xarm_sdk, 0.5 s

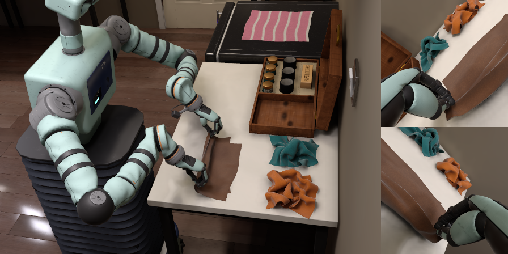R 433 -158 49, 0 0 -100, 100 1 0, 0, tips 12 41 102, 19 45 105, 3 46 105. L 431 74 49, 0 0 -100, -100 0 0, 0, tips 12 -44 100, 18 -41 103, 3 -47 104. Base. Camera 753 -1133 1087, -24 74 -62, 97 23 -10
right.set_servo_cartesian([433.4, -158.5, 48.9, 179.9, 0.0, 90.7])
right.set_gripper_position(0)
right.move_thumb(12.3, 41.0, 101.7)
right.move_index(19.1, 45.0, 104.7)
right.move_middle(3.5, 46.3, 104.8)
left.set_servo_cartesian([431.2, 74.5, 49.1, 180.0, 0.1, -89.7])
left.set_gripper_position(0)
left.move_thumb(11.6, -44.4, 100.0)
left.move_index(18.1, -40.6, 102.5)
left.move_middle(2.7, -46.7, 104.0)
base.move(0.0, 0.0, 0.0)

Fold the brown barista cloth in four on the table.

right.set_servo_cartesian([392.7, -158.9, 18.8, 180.0, 0.0, 90.7])
right.move_thumb(16.5, 61.5, 89.8)
right.move_index(16.0, 27.5, 95.7)
right.move_middle(4.1, 36.3, 99.7)
left.set_servo_cartesian([391.4, 73.6, 18.8, 179.8, 0.2, -89.7])
left.move_thumb(15.9, -60.9, 90.0)
left.move_index(16.8, -29.8, 96.2)
left.move_middle(3.7, -39.3, 100.5)
base.move(0.0, -0.1, 0.0)
